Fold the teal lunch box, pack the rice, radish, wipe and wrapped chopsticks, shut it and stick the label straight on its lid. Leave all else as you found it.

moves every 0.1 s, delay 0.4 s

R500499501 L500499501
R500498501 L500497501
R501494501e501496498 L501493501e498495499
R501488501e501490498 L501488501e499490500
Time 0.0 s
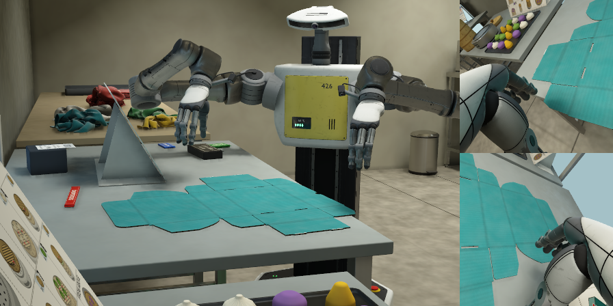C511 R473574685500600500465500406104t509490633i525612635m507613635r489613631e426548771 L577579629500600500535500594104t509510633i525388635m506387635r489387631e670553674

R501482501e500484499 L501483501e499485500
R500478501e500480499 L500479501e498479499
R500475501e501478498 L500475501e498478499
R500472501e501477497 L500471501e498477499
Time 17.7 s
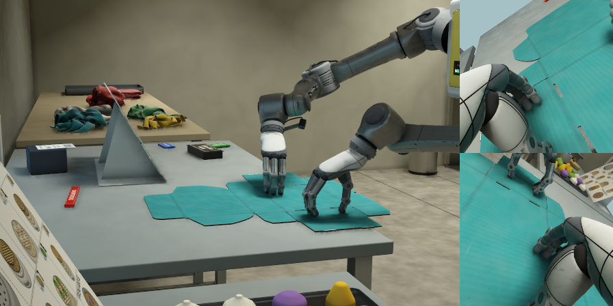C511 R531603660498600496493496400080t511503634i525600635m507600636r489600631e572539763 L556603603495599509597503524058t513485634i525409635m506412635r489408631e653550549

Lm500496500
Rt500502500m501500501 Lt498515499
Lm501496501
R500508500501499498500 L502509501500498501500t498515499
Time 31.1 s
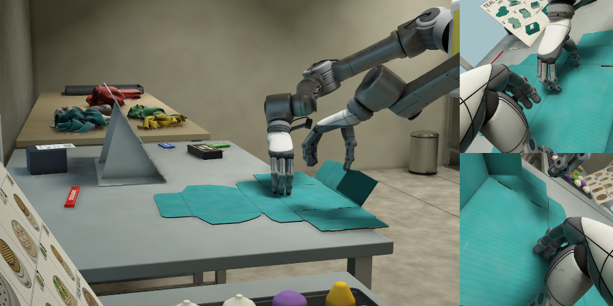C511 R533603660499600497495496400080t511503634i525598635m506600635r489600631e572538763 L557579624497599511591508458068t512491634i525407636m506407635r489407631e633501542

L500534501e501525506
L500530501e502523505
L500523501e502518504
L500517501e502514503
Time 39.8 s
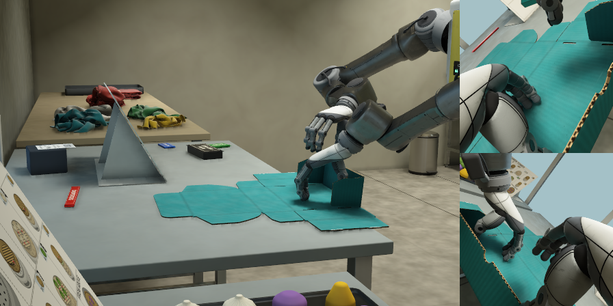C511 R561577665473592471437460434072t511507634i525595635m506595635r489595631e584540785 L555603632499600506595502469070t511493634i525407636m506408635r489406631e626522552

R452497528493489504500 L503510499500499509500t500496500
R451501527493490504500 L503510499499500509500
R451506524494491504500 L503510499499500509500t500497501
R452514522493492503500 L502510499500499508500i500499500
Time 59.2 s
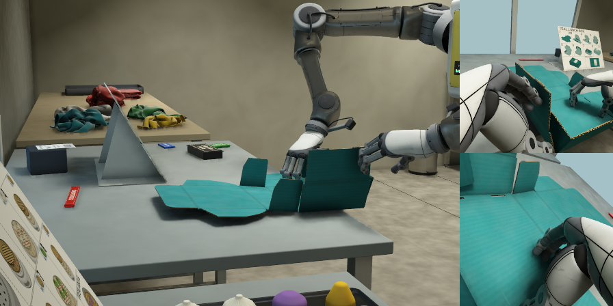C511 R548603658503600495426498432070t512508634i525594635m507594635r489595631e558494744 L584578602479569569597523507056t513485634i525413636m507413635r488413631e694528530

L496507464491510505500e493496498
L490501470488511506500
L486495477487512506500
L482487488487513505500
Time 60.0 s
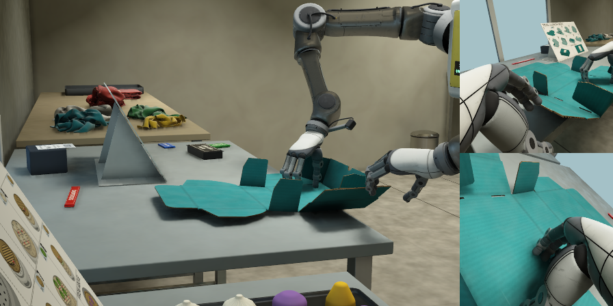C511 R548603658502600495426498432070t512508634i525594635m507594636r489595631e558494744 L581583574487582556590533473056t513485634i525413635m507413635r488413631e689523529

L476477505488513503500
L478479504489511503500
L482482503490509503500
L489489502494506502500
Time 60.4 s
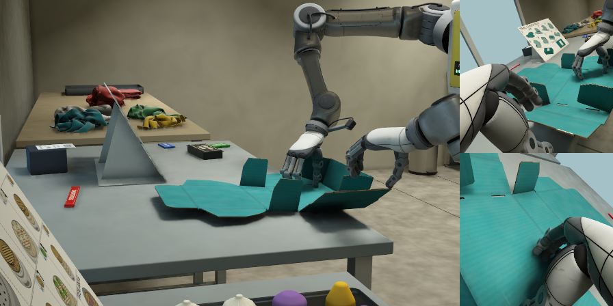C511 R548603658502600495427498432070t512507634i525594635m506594635r489595631e558494744 L571574575491590542581531450056t513485634i525413635m507413635r488413631e675515528

hold
hold
hold
hold
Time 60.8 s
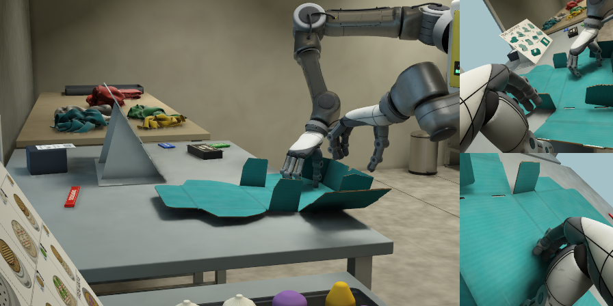C511 R548603658503600495427498432070t512507634i525594635m506594635r489595631e558494744 L563567575492595530572526435056t513485634i525413635m507413635r488413631e665509529

hold
L499500502
Rm500496500
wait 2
Rm500496501 L487503512500504502500
L474506523500507504500
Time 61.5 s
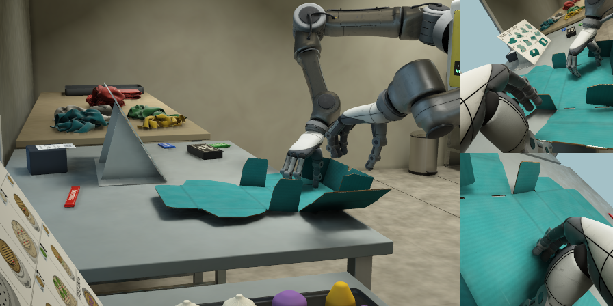C511 R548603658502600495427498432070t512508634i525594635m506594635r489595631e558494744 L563567575492595530571526435056t513485634i525413635m507413635r488413631e665509529

L465508530500510505500
L462509533500511506500
L461509534500511507500
L461509534499511507500
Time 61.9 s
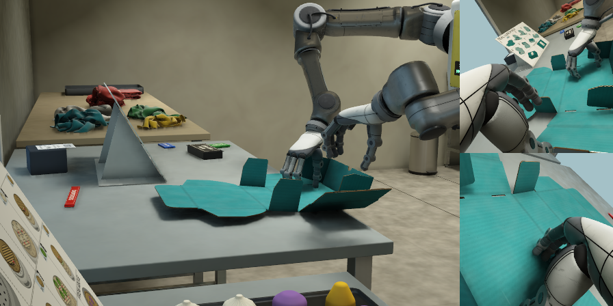C511 R548603658502600495427498432070t512508634i525594635m506594635r489595631e558494744 L558569580491595531567529431056t513485634i525413635m507413635r488413631e659513531

L461509533499511507500
L464511531500510507500
L474518523501508506500
L485524515503505505500
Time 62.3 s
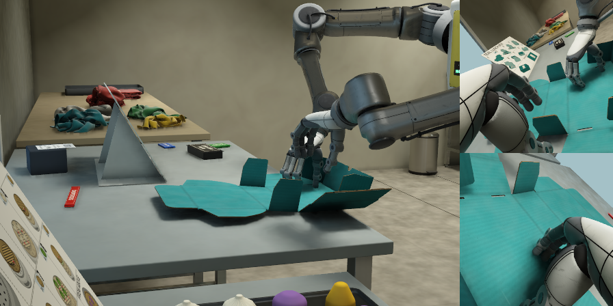C511 R548603658502600495426498432070t512508634i525594635m507594635r489595631e558494744 L541573595488594533551534421056t513485634i525413635m507413635r488413631e639522542

L493527511504504503500
Rt503518499m500497500 L496524511504503503500t500498500i500502500m500502500r500501500
L495514518504503502500t500496500i499502500m500501500
L493506525502503501500t500499500m500501500
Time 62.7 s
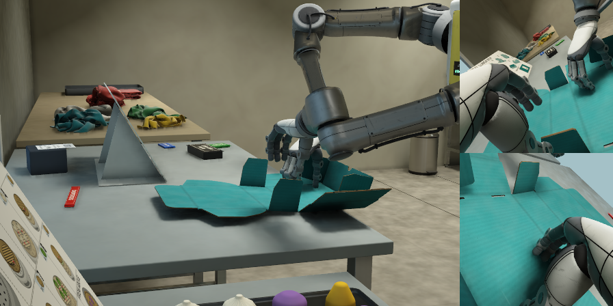C511 R548603658502600494426498432070t512508634i525594635m507594635r489595631e558494744 L529580605484592537537540416056t513485634i525413635m507413635r488413631e626531555

Rt503518500 L491506528500503500500t500499500m500501500r500503500
L491511528498503499500t500493500i500504500m500503500r500506500
L492517525497503499500t500493500
L493520520497503500500t500492499i500504500m500503500r500504500
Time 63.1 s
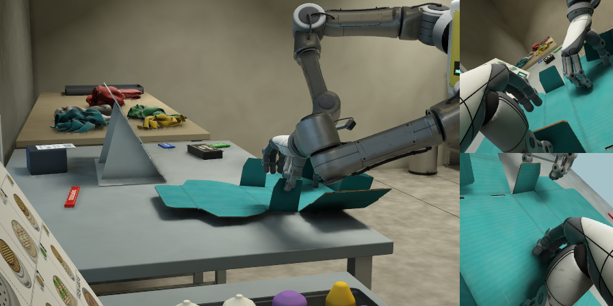C511 R548603658503600495426498432070t512508634i525594635m507594635r489595631e558494744 L527587613484589543531546417052t513483634i525415635m507414635r488413631e622537563

L495520514498503500500t500492499i500505500m500504500
L497517509499502500500t500492498i500506499m500504499
L499511505t500492499i500506499m500505499
Rm499497501 L500504502t499506501i500499500m500501500
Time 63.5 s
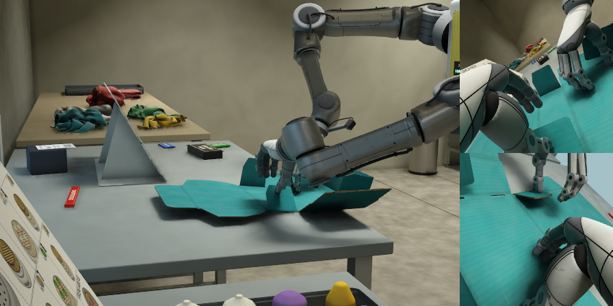C511 R548603658503600495426498432070t512508634i525594635m507594635r489595631e558494744 L523593623487590541528543414043t514477634i524419635m507417635r489419631e615539573

L501499499499500500500t498510502
L502497497497501499500t499507502i500499501m500500501r500502500
Rt503517500 L504492492493502498500t500500501i500500501r500503500
L506486488489502497500t501491499i500503500m500502500r500505500
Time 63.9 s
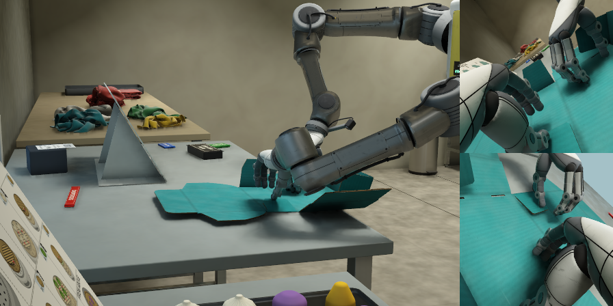C511 R548603658503600495426498432070t512508634i525594635m507594635r489595631e558494744 L523598626488591541526542413030t515469633i524424634m507422635r489420631e613541578

L509483484487502495500t502483496i500509498m500505498
L511486482487502494500t501482495i499511497m500506498r500505500
L512491480487501493500t501480493i499512497m500507498
L513495478487501492500t500490497i500506499r500504500
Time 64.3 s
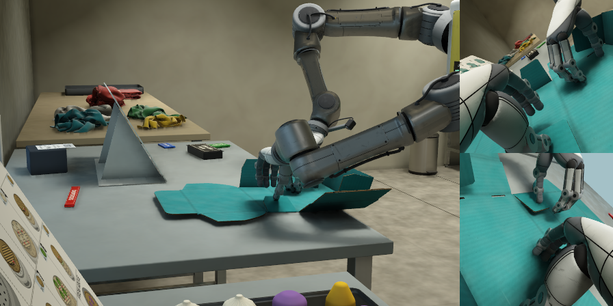C511 R548603658503600494427498432070t512508634i525594635m506594635r489595631e558494744 L524595623491595531525533409034t515473634i524423636m507422635r489423631e613535573

L513497479488501493500t500489496i500507498m499505499r500503500
L512498483490501494500t498496499
L507500489494500496500t498497500i499507498m500503500r500503500
Lt497502502i499505499r500503500
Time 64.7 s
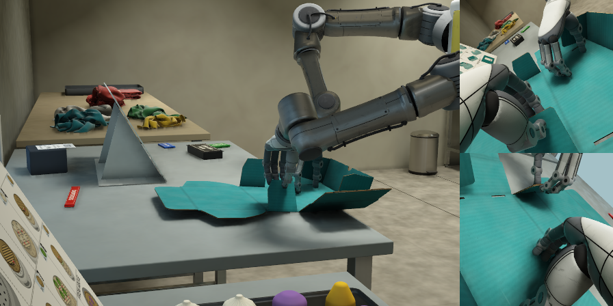C511 R548603658503600494427498432070t512508634i525594635m506594635r489595631e558494744 L530591613501599512525511404003t519452628i524435633m507430633r489428631e613524566

Lt497503502i500503500m500500501r500503500
Rt503516499 Lt498503502i500500501m500500501r500503500
Lt498504502i501498502r500503500
Lt498505502i500497502m500499501
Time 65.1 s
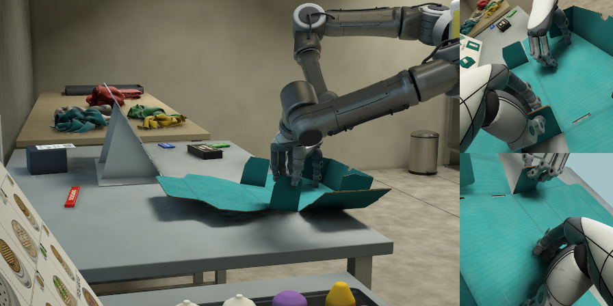C511 R548603658503600494427498432069t512508634i525594635m506594635r489595631e558494744 L534590608506600502526500403001t519452630i524437633m506434633r489432631e613519564

Rt503516500 Lt499502501i500500501m500500501r500502500
Lt500490497i499507498m500504500r500502500
Lt499502502i501501501m500501501r500503500
Lt499502502i501502501m500503501r500505500
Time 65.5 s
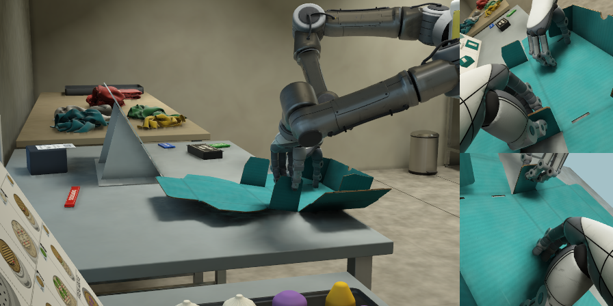C511 R548603658502600494427498432070t512508634i525594635m506594635r489595631e558494744 L534590608507600502525500403007t517457632i524435635m506433634r489436631e613519564

Rm500497500 Lt498508502i501496501m500503501r500505500
R500500500500500500500t503517500 Lm500505500r500506500
Lm500506500
Rt500501500m500499500 Lm500505500
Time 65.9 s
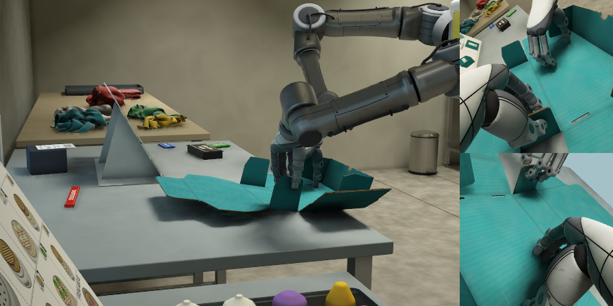C511 R548603658502600494427498432070t512508634i525594635m506594635r489595631e558494744 L534590608507600502525500403006t517458634i525437635m506435635r489439632e613519564

Rt498490500m500502500 Lm500505500
Rt498487500m500503500 Lt501488496i499507498m500502498r500499500
Rt498486500 Lt503476492i498513496m500504497
Rt498489499 Lt504469487i498517494m500506496r500500499
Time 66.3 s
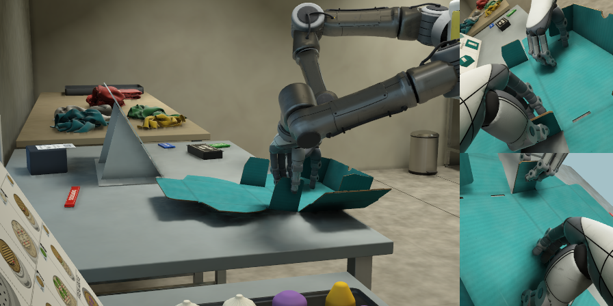C511 R547603658503600495427499432054t514522634i525594635m506591635r489595631e558493744 L533591607507600502525501403009t516463634i525434635m506442636r489444632e613519564

Rt499491499 Lt502475489m499509495r500505497
Lt502477489i498511495m499512494r500510495
R501502501t499497500 Lt502477489r500509496
R502508502498500501500t500500501 L502498501t502476489
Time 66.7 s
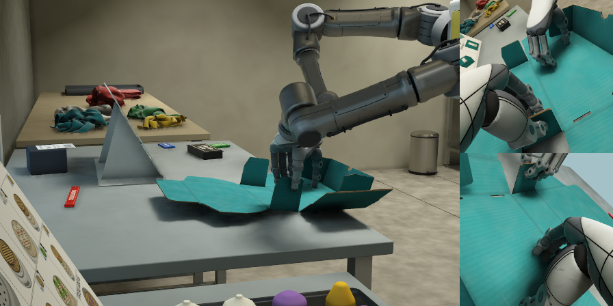C511 R548603658503600495427498432068t512509634i525594635m506593635r489595631e558494744 L533590608507600502525501403000t518456633i524441633m507442635r489441632e613519563

R502512503t500506501i500497500m500499500 L504498501499500502500t502476489r501507497
R503513503499501501500t501511501i500495501m500498501 L507499501498500505500t502476489
Rt501511501 L509500502497500508500t501476489
Rt500510501i500498500 L512501503497499511500t501476489
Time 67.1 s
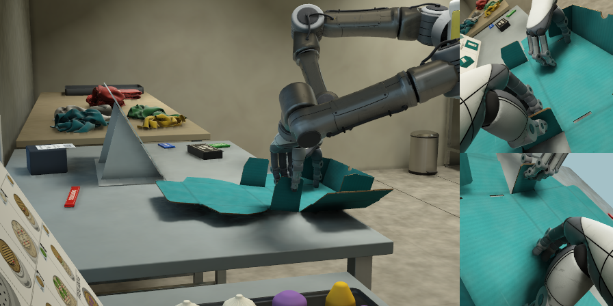C511 R548603658502600493427497432074t511503633i525594635m506593635r489595631e558495745 L534590608507600502525501403000t518456633i524442633m507443635r488443631e613519563

Rt500508500i500500499m499497500 L514501504497499512500t501476489
R501513502498500501500t500507500i500502499 L516502504498500512500t501476489
Rt500506500m499498500 L516503505498500511500t501476489
Ri500502500m499499501 L516505505498500510500t501476489m499510495
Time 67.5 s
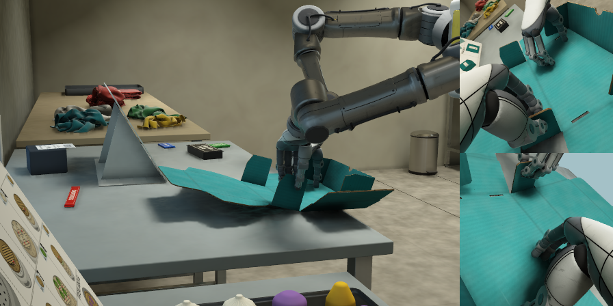C511 R548603658501600494426497432071t511505634i525589636m507595635r489595631e558495745 L537590608494600498525499403000t518456633i523442633m507443635r489443631e619517556

Rt500505501 L516506504498500509500t501476489
Ri500502501 L515508504498500507500t501476489r500505498
Rt500504501 L515510504499500506500t501476489
Ri500501500 L514512505499500504500t501476489
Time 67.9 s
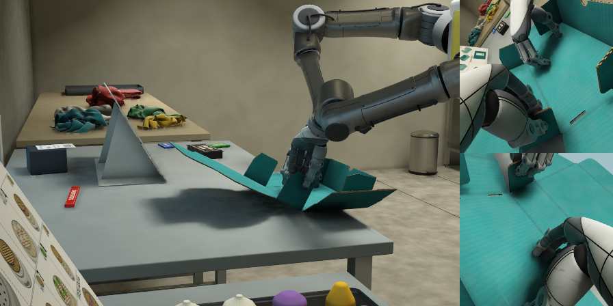C511 R548603659502600494427498432072t511504633i525591635m507594634r489595631e558495745 L542590610476597494525500403000t518456633i523442633m507443635r489444631e627515548

Rt501508501i500498500 L514513504499500502500t500476489
Rt501513500i500496499m499498500 L512514504500499501500t500476489
Rt501512500i500496500 L510514504501498501500t500476489
Rt501511500i500499500m499498500 L508515505502495500500t500476489i499511495
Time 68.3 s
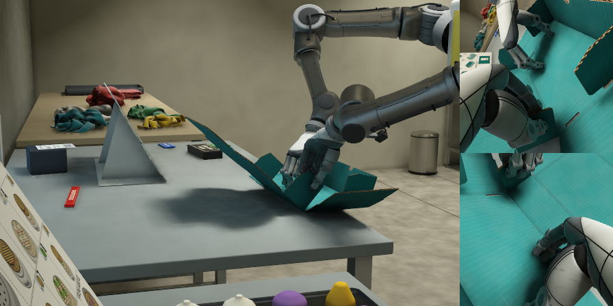C511 R548603658502600494427498432073t511504633i525593636m507593635r489595631e558495745 L547592611466593491525500403000t518456633i523442633m507444634r489444631e632514545

Rt501508500i500501500m500499500 L506515506504491499500t500476489
Rt500507501i500502500 L504513507505489499500t500476489
Rt500506501i500502500 L503511505504491499500t500476489
Rt500505501i500502500m500500501 L502508503502495499500t500476489
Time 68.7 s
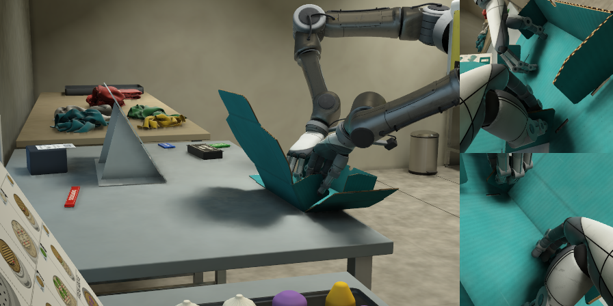C511 R548603659503600494427498432070t511505633i525589635m507593635r489595631e558495745 L551595613463592491528501404000t518456633i523442633m507444634r489445631e633514544

Lt500476489
Rt501505501i500501500 Lt499476489
Ri500501500 Lt499476489m499509496
L500504500t499476489
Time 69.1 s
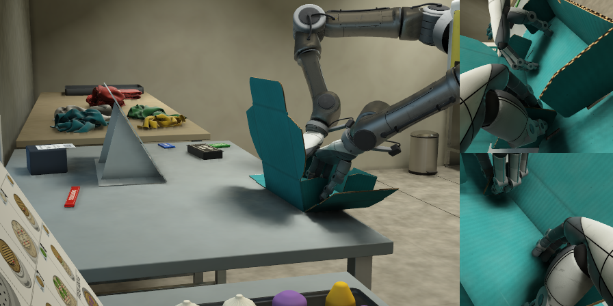C511 R548603659503600494426498432072t511504633i525592635m507592634r489595631e558495744 L552598615464593491539506408000t518456633i524442633m507444634r489445631e631511544

L498505499t499476489
Rt501506501 L496506499t499476490
Ri500499500 L495507498t499477490i498512495
L494508497t499478490
R501512501 L494508496500499499500t498478490i498514494m500510495
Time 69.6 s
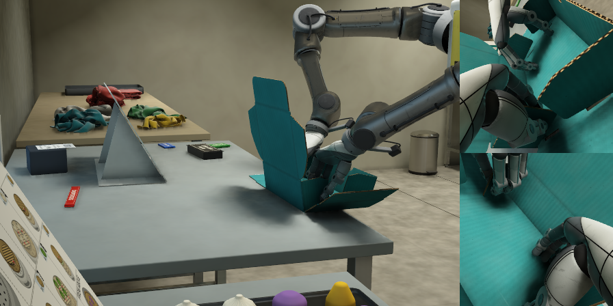C511 R548603659502600494426498432072t511504633i525593635m507592635r489595631e558495745 L552598615464593491540506408000t518456633i524442633m506444634r489445631e631511545

R501509501 L495508496t502476488i499513495m500508496r500503499
R500501501t500503500i500501500 Lt502476489
R500490501498498502500t500501500i500502500e501495508 Lt502476489
R501478501498494503500m500501500e501483510 L499505498t502476489
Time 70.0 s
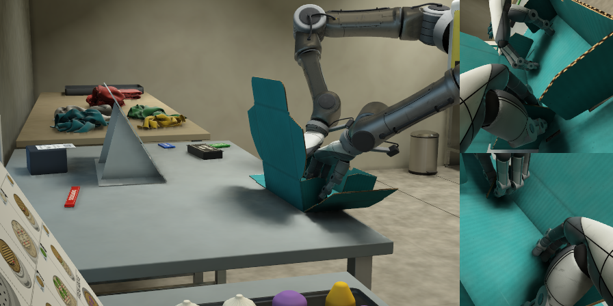C511 R548603659502600494426498433071t511505634i525592635m507593635r489595631e558495745 L551599616464593491540506408000t518454632i524440634m506443635r489445631e631513545

R503469502499490504500t500501500i500499500m500499500r500498500e502476512 Lt502476489
R504466504499486505500t500506500i500496500m500498500e504476512 Lt502477489i497514494
R502470505500484506500t500502500i500498500r500498500 Lt502477489r500504498
R500474506501484506500t500501500i500499500m500499500r500496500 Lt502476489
